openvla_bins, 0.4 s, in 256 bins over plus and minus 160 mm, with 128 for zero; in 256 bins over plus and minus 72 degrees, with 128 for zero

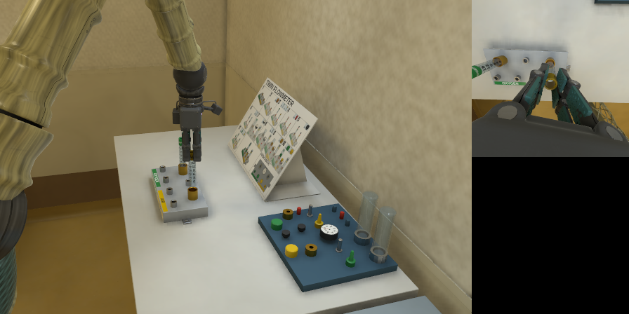R -124 -11 1251, -2 89 45, 3 45 -89, 18. Base. Camera 743, 3 -89 -45

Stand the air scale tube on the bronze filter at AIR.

128 141 135 128 128 128 32 128 128 128
